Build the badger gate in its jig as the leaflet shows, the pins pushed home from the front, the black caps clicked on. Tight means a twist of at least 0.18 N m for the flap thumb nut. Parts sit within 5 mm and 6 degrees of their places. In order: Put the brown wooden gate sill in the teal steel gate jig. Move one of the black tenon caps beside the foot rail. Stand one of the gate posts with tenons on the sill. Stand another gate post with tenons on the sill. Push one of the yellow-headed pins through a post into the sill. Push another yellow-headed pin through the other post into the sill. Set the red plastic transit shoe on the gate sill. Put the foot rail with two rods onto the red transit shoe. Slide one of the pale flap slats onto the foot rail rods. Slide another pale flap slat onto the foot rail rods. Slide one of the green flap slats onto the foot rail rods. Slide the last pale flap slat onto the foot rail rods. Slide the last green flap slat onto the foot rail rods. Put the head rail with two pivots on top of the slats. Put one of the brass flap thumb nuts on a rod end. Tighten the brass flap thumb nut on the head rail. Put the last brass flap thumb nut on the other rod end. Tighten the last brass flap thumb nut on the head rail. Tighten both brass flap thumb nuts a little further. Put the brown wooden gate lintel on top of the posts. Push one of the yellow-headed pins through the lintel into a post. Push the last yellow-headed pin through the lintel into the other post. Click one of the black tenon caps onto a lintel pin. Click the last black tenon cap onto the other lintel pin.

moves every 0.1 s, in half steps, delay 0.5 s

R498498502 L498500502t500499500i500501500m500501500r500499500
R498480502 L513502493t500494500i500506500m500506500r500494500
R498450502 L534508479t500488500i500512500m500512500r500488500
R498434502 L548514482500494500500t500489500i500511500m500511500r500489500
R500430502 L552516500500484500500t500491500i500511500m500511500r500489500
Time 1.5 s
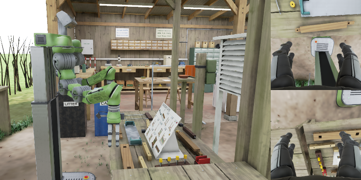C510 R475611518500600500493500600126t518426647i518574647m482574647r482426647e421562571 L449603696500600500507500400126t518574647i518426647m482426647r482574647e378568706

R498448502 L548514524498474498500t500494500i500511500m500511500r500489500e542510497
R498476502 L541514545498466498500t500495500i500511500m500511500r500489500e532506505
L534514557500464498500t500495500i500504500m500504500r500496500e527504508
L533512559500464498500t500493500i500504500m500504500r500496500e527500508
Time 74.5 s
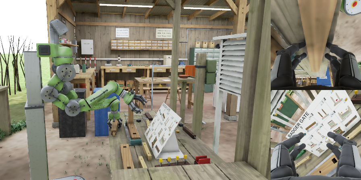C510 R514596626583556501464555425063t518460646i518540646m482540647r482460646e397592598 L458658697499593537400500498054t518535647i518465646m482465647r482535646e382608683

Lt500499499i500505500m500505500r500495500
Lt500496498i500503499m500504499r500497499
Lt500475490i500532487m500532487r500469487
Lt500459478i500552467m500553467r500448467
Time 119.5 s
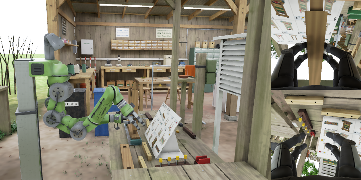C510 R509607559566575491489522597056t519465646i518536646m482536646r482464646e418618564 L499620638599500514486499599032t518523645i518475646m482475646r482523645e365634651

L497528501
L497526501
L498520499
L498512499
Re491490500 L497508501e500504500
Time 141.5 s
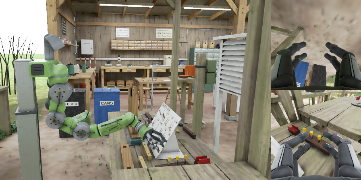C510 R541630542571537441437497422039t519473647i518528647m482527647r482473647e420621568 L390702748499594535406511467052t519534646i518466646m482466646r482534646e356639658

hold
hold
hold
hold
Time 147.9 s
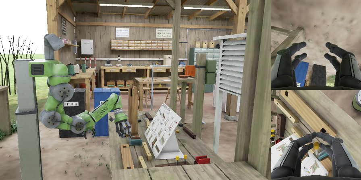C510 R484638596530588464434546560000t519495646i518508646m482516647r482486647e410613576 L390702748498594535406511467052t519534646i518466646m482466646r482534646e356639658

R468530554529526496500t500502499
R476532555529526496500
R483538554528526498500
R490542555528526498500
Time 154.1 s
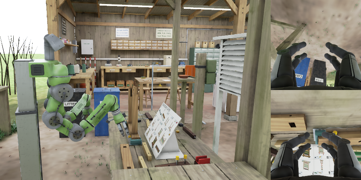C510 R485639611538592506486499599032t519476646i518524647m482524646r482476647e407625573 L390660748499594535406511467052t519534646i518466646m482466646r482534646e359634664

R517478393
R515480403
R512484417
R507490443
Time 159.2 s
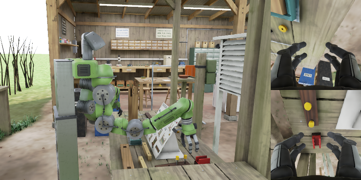C510 R584634543515599503480500598065t519459646i518540647m482540647r482460647e505605543 L455642728498594535407511466052t519534646i518466646m482466646r482534646e428627649

hold
hold
hold
hold
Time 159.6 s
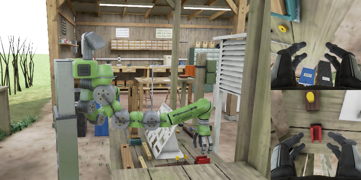C510 R601637547500600500476500597065t519459646i518540647m482540647r482459647e526593545 L455642728498594535407511466052t519534646i518466646m482466646r482534646e428627649

R500512500
R500526500
R497538501502502501500
R498548499
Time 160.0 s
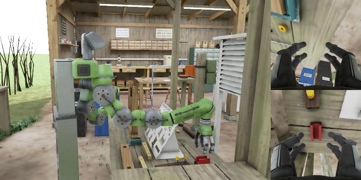C510 R602637548500600500476500597065t519459646i518540647m482540647r482459647e527592545 L455642728498594535407511466052t519534646i518466646m482466646r482534646e428627649

R498552499
R500548500
R499534502
R497518501
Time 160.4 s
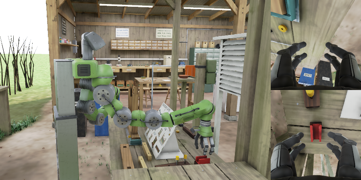C510 R602640548500600500476500597065t519459646i518540647m482540647r482459647e527593545 L455642728498594535407511466052t519534646i518466646m482466646r482534646e428627649

R496506498
hold
R498498499
hold
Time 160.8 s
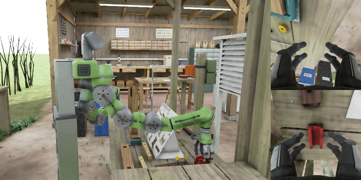C510 R602651548499600500477499597065t519459646i518540647m482540647r482459647e526598545 L455642728498594535407511466052t519534646i518466646m482466646r482534646e428627649

Rt500503500i500497500m500497500r500503500
Rt500505500i500495500m500495500r500505500
Rt500505500i500495500m500495500
Rt500505500i500495500m500495500r500505500
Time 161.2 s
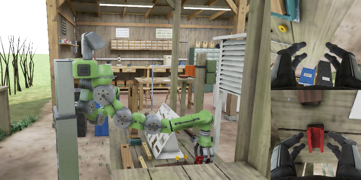C510 R602654548500600500476499597065t519459646i518541647m482540647r482459647e526600545 L455642728498594535407511466052t519534646i518466646m482466646r482534646e428627649

Rt500505500i500495500m500495500r500505500
Rt500505500i500495500m500495500r500505500
Rt500505500i500495500m500495500r500505500
Rt500505500i500495500m500495500r500505500
Rt500505500i500495500m500495500r500505500
Rt500505500i500495500m500495500r500506500
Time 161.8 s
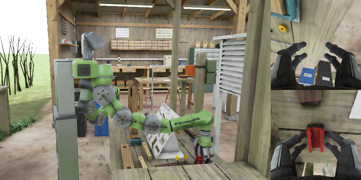C510 R602654548500600500476500597055t519465646i518536647m482535647r482464647e526600545 L455642728498594535407511466052t519534646i518466646m482466646r482534646e428627649

Rt499500500i500499500m500495500r500506500
Rt500509497i500486496m500487496r500513496
Rt500529488i500459481m500460481r500539481
Rt500544474i500443459m500443459r500557459
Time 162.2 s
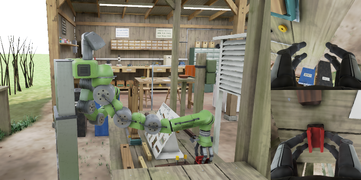C510 R602654548500600500476500597043t519471647i518530647m482530647r482470647e526600545 L455642728498594535407511466052t519534646i518466646m482466646r482534646e428627649

Rt500547469i500440451m500440451r500560451
R498490499
R498480499t500545471r500558453
R498462499r500558454
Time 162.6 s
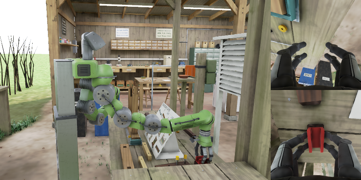C510 R602654548500600500476500597038t518473647i518527647m482527647r482473647e526600545 L455642728498594535407511466052t519534646i518466646m482466646r482534646e428627649

R493448497
R474440490
R452438480
R438438473
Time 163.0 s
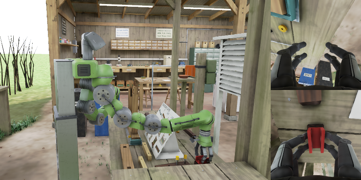C510 R602653548500600500476499597034t518476645i518526646m482526646r482476645e526600545 L455642728498594535407511466052t519534646i518466646m482466646r482534646e428627649

R432442470
R440452474
R454464480
R475480488e475460497 Le502502501
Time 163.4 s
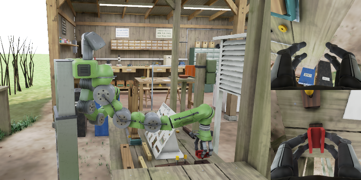C510 R600643547500600500476500597034t518476645i518526646m482526646r482476645e525597545 L455642728498594535407511466052t519534646i518466646m482466646r482534646e428627649

Re487468498 L500500500e502504501
hold
hold
hold
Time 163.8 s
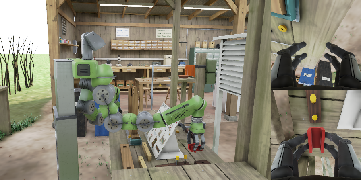C510 R587631541501600501477500597034t518476645i518526646m482526646r482476645e514594542 L455642728498594535407511466052t519534646i518466646m482466646r482534646e428627649

R498492499 L498492499
R498482499e500484500 L498482499e500482500
R498470499e500472500 L498472499e500468500
R498460499e500462500 L498462499e500460500
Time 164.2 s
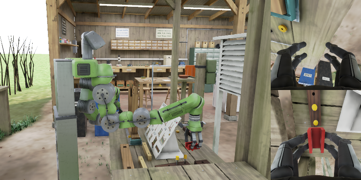C510 R584629540500600500476499597034t518476645i518526646m482526646r482476645e511589542 L455642728498594535407511466052t519534646i518466646m482466646r482534646e428627649

R496454498e500454500 L498454499e500452500
R497444501e500448500 L497444501e501446503
R497440501e502446501 L498442499e503446504
R498446499e502448501 L498446499e501450503
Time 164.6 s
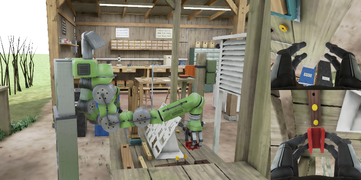C510 R584627540500600500477500597034t518476645i518526646m482526646r482476645e511588542 L455641728498594535407511466052t519534646i518466646m482466646r482534646e428625649

R498452499e502454501 L498454499e502454501
R498456499e502458501 L498458499e502458501
R498456499e502458501 L498458499e501458503
R498456499e500458500 L498456499e501458503
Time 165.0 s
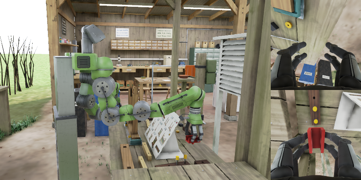C510 R584617540500600500477500597034t518476645i518526646m482526646r482476645e511578542 L455630728498594535407511466052t519534646i518466646m482466646r482534646e428615649

R498458499e500460500 L498460499e500460500
R498460499e500462500 L498460499e502460501
R498460499e502462501 L498460499e502460501
R497456501e502460501 L500458500e501460503
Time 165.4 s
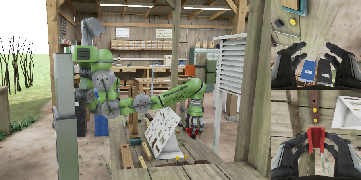C510 R584606540500600500476500597034t518476645i518526646m482526646r482476645e511567542 L455620728498594535407511466052t519534646i518466646m482466646r482534646e428605650

R497458501e500460500 L498460499e502460501
R498458499e500460500 L497460501e500460500
R498458499e500460500 L497460501e500460500
R498460499e500462500 L498460499e502460501
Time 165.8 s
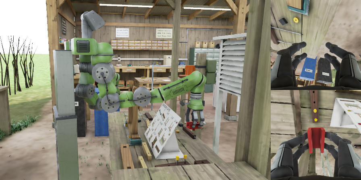C510 R584597540500600500476500597034t518476645i518526646m482526646r482476645e511558542 L455611728498594535407511466052t519534646i518466646m482466646r482534646e428596650

R498468499e500466500 L498466499e500466500
R498478499e500476500 L498478499e500472496
R498488499e500488500 L498490499e499484497
Le500496500
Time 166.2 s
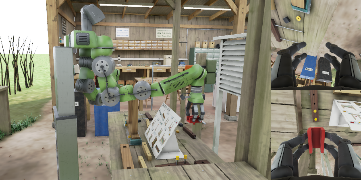C510 R584588540500600500476500597034t518476645i518526646m482526646r482476645e511549542 L455602728498594535407511466052t519534646i518466646m482466646r482534646e428587650

hold
hold
hold
B500501500
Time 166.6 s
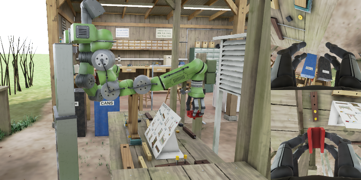C510 R584581540500600500476499597034t518476645i518526646m482526646r482476645e511542542 L455595728498594535407511466052t519534646i518466646m482466646r482534646e428579649

B501506498
B502513496
R496496505t501544472i499440450m499440450r499558455 B503521493
B503528491
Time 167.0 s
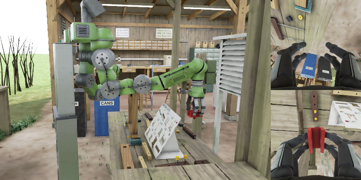C510 R584581540500600500476499597034t518476645i518526646m482526646r482476645e511542542 L455595728498594535407511466052t519534646i518466646m482466646r482534646e428579649

B504536489
B506542488
B507548486
B507552484
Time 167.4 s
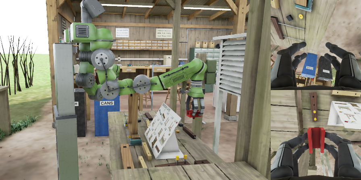C510 R583581541499600501477499597034t518476645i518526646m482526646r482476645e510542544 L456594730498594535406511467052t519534646i518466646m482466646r482534646e427579652

B508556482
B509560481
B509563480
B509565480
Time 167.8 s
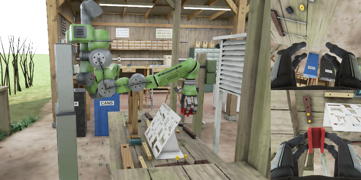C510 R577581552500600501481499598034t519476645i518526646m482526645r482476645e504542556 L456595746500594535405511470052t519534646i518466646m482466646r482534646e426579666

B509566480
B510566480
B510564480
B509563480
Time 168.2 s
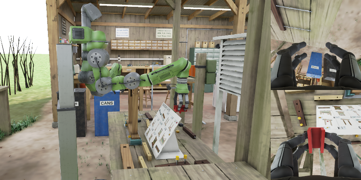C510 R569581568500600501486499599034t519476645i518526646m482526645r482476645e497542575 L459595768502594535404511476052t519534646i518466646m482466646r482534646e424579689

B508560481
B508557482
B508553484
Rt499544473m500440451 B507548485
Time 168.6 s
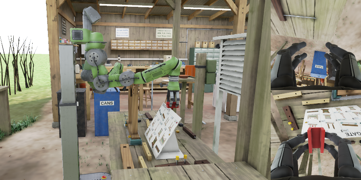C510 R560581588500600500492500600034t519476645i518526646m482526645r482476645e489542599 L463595795504594535402511482052t519534646i518466646m482466646r482534646e423579717

B506542487
B505535489
B503528491
B502521493
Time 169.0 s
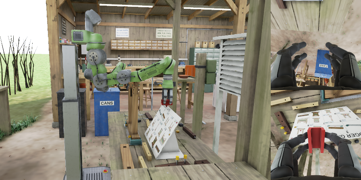C510 R554581606500600500498500600034t519476645i518526646m482526645r482476645e483542621 L469595817506594534401511487052t519534646i518466646m482466646r482534646e425579743

B502514496
hold
hold
hold
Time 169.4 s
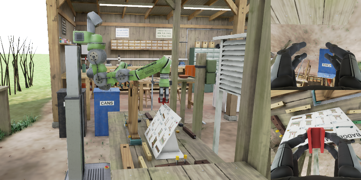C510 R550581618500600500502500600034t518476645i518526646m482526645r482476645e480542637 L474595833507594534401511491052t519534646i518466646m482466646r482534646e426579761

hold
hold
hold
R490494523498510500500
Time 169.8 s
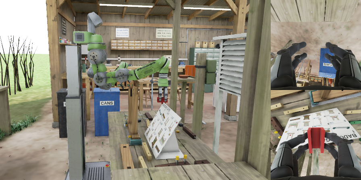C510 R549581622500600500503500600034t518476645i518526646m482526645r482476645e479542642 L475595837508594534401511492052t519534646i518466646m482466646r482534646e427579767

R483492540496520499500e480502523
R474498552496528499500e470508529
R467506561496534499500e466518532
R464518565498536500500e466526531
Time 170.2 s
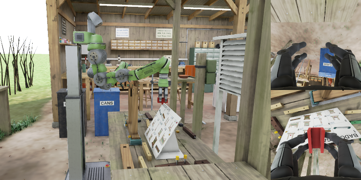C510 R549581621500600501503499600034t518476645i518526646m482526645r482476645e479542642 L475595836508594534401511492052t519534646i518466646m482466646r482534646e427579767

R465524561498534500500
R465532559498534500500
R463540556500536500500
R460548552500536500500
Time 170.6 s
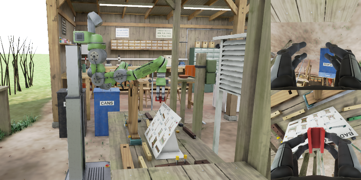C510 R546581630500600498519502598034t518476645i518526646m482526645r482476645e475543646 L475595836507594534401511492052t519534646i518466646m482466646r482534646e427579767

R459554548500536502500e461538515
R455558545502536500500e455530512
R454562543502536500500e452534510 Le502500500
R453564538502534500500
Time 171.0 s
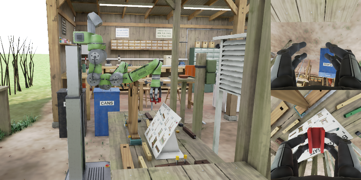C510 R538587644501600495545504589034t518476645i518526646m482526645r482476645e467550653 L475595836507594534401511492052t519534646i518466646m482466646r482534646e427579767

R451566536502536498500
R445568533504536499500
R442570528504536499500e441546500 Le500498500
R437570523502536498500
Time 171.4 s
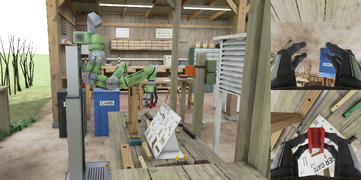C510 R529599654499600495568504574034t518476645i518526646m482526645r482476645e457559657 L475595836507594534401511492052t519534646i518466646m482466646r482534646e427579767

R433568521502536498500
R432568518504536499500
R430570516504534499500
R439562511502528498500
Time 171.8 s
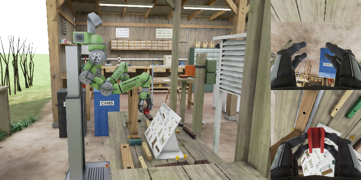C510 R518614662499600497585502553034t518476645i518526646m482526645r482476645e446570658 L475595836508594534401511492052t519534646i518466646m482466646r482534646e427579767

R452548510502522498500
R471528505502512498500
R490508500502504498500
hold
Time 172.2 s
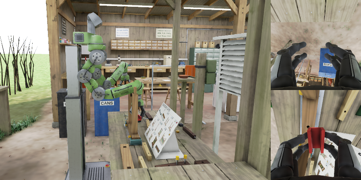C510 R504630667500600499596500528034t518476645i518526646m482526645r482476645e431579657 L475595836508594534401511492052t519534646i518466646m482466646r482534646e427579767

hold
hold
hold
R498506498e500490500
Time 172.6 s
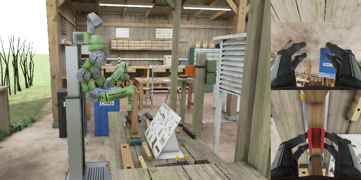C510 R496639669501600500599499515034t518476645i518526646m482526645r482476645e420583655 L475595836508594534401511492052t519534646i518466646m482466646r482534646e427579767

R499512496e498492500
R499516494
R501518496
R500516498
R498512498
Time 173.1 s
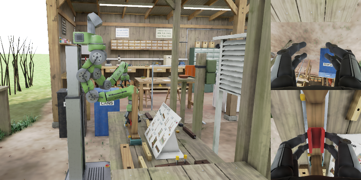C510 R496638669501600501599499515034t518476645i518526646m482526645r482476645e419583655 L475595836508594534401511492052t519534646i518466646m482466646r482534646e427579767

hold
R498500500
hold
hold
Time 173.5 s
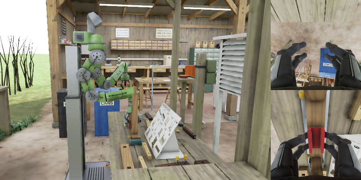C510 R496642668501600501599499515034t518476645i518526646m482526645r482476645e419583655 L475595836508594534401511492052t519534646i518466646m482466646r482534646e427578767

R498506500
R498514500
R498514498
R498510498
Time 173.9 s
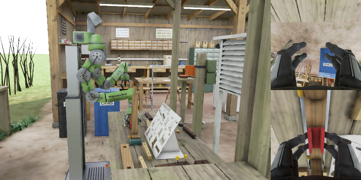C510 R496644668501600501599499515034t518476645i518526646m482526645r482476645e419583655 L475595836508594534401511492052t519534646i518466646m482466646r482534646e427578767

R498504500
R498502500
hold
hold
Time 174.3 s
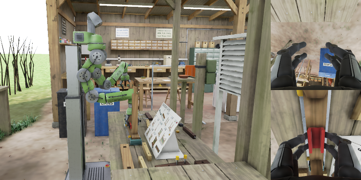C510 R496646668501600501599499515034t518476645i518526646m482526645r482476645e419583655 L475595836508594534401511492052t519534646i518466646m482466646r482534646e427578767

Rt500525490i500462482m500462482r500536484
Rt500501500i500499500m500499500r500501500
Rt500499500i500501500m500501500r500500501
Rt500499500i500501500m500501500r500499500
Rt500499500i500501500m500501500r500499500
Rt500498500i500501500m500501500
Rt500492500i500506500m500506500r500492500
Rt500491501i500507500m500507500r500491500
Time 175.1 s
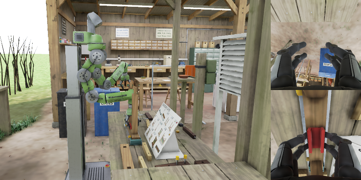C510 R496646668501600501599498515038t518474645i518528646m482527646r482474646e419584655 L475595836508594534401511492052t519534646i518466646m482466646r482534646e427578767

Rt500495501i500505500m500505500r500494500
hold
R498490500
R498474500
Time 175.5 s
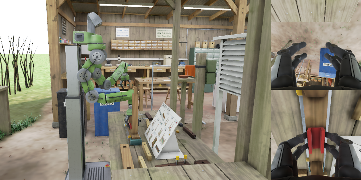C510 R496647668501600501599499515042t518472645i518530646m482530646r482472646e419584655 L475595836508594534401511492052t519534646i518466646m482466646r482534646e427578767

R500452498
R503426496t500499500
R518414499500504500500
R546418502500512502500
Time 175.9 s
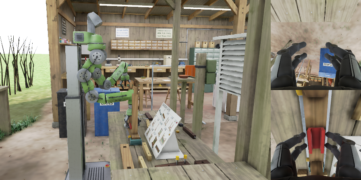C510 R496647668501600501599499515054t518465646i518535646m482535646r482465646e419584655 L475595836508594534401511492052t519534646i518466646m482466646r482534646e427578767

R570424506500516502500
R581426510500518502500
R583426513500518502500
R580424516500518500500e593452517
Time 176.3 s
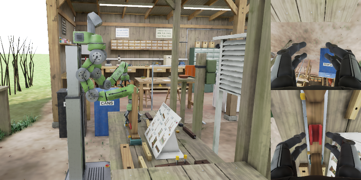C510 R497634668502600501599498515055t518465646i518535646m482535646r482465646e419582656 L475595836508594534401511492052t519534646i518466646m482466646r482534646e427578767

R578424520500518500500
R575424524500518500500
R575426526500518500500
R576424528500518498500
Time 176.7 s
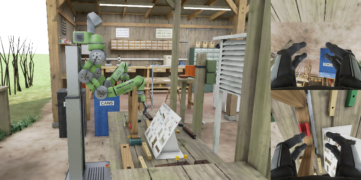C510 R512617670501600501600499503055t518464646i518535646m482535646r482465646e436577658 L475595836508594534401511492052t519534646i518466646m482466646r482534646e427578767

R576424530500518498500
R574426529500518500500
R574426531500516500500
R574424531500516498500
